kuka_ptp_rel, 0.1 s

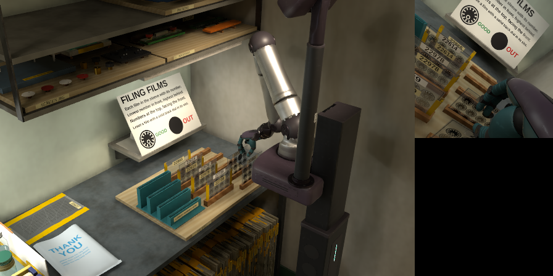R joints 21 46 -18 139 -41 -56 10, 379 -130 198, 15 0 -99, 99 0 15, 18, tips 15 30 124, 24 63 125, 6 64 125, -10 41 63, -22 39 58. Torso joints 833. Camera -699 1371 1275, 58 -66 -48, -75 -66 0

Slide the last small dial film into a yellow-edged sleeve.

PTP_REL {A1 1.17, A2 1.66, A3 -0.25, A4 -1.24, A5 -0.83, A6 -0.81, A7 -0.12}
GRIP(18.3)
SET_little({little_x -0.1, little_y -0.1, little_z 1.2})
